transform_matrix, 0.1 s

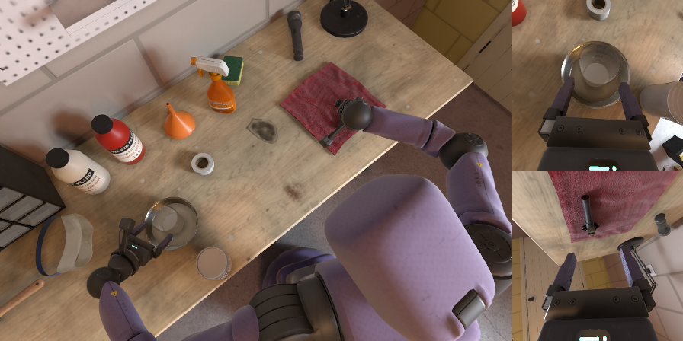R 460 -179 139, 49 -31 -81, 75 63 21, 68. L 289 414 107, 57 -48 -67, -64 -76 0, 68. Camera 94 168 895, 34 -6 -94, -28 -96 -4
right matrix: -0.446 0.749 0.491 0.460 0.714 0.628 -0.309 -0.179 -0.540 0.213 -0.815 0.139; gripper: 0.068
left matrix: 0.508 -0.645 0.571 0.289 -0.429 -0.765 -0.481 0.414 0.747 -0.001 -0.665 0.107; gripper: 0.068

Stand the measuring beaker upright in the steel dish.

right matrix: -0.445 0.749 0.491 0.460 0.715 0.627 -0.309 -0.179 -0.539 0.213 -0.815 0.139
left matrix: 0.508 -0.646 0.570 0.273 -0.429 -0.764 -0.482 0.426 0.747 0.001 -0.665 0.131
